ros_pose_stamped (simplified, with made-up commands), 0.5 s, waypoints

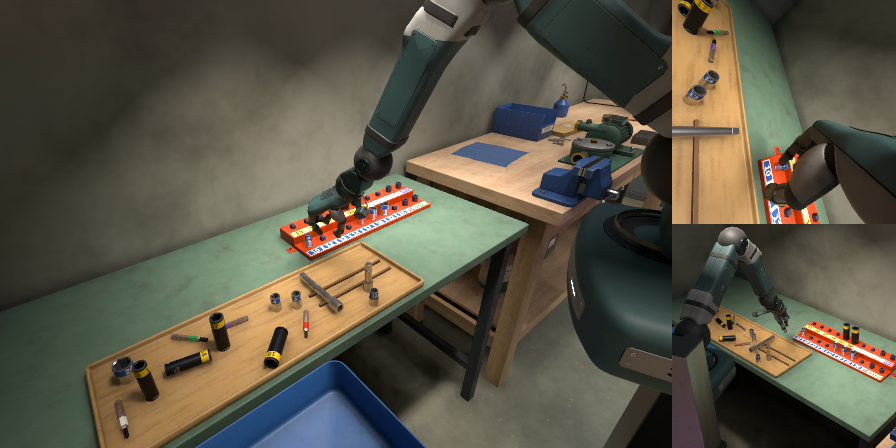R 631 -83 110, 6 -28 -96, 98 21 0, 17, tips 15 24 124, 15 70 125, 7 44 74. Base. Camera 239 556 554, 44 -75 -49, -87 -49 -3
pose: {position: {x: 0.6308, y: -0.0825, z: 0.1102}, orientation: {x: 0.620, y: 0.772, z: -0.090, w: 0.110}}
gripper: {position: 0.0173}
thumb: {thumb_x: 0.0149, thumb_y: 0.0242, thumb_z: 0.1244}
index: {index_x: 0.0154, index_y: 0.0695, index_z: 0.1251}
middle: {middle_x: 0.0065, middle_y: 0.0435, middle_z: 0.0738}
base: {forward: 0.0000, left: 0.0000, turn_left: 0.000}

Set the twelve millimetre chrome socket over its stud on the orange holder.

pose: {position: {x: 0.4925, y: -0.0152, z: 0.0980}, orientation: {x: 0.571, y: 0.808, z: -0.083, w: 0.119}}
gripper: {position: 0.0172}
thumb: {thumb_x: 0.0150, thumb_y: 0.0243, thumb_z: 0.1244}
index: {index_x: 0.0152, index_y: 0.0692, index_z: 0.1251}
middle: {middle_x: 0.0065, middle_y: 0.0436, middle_z: 0.0740}
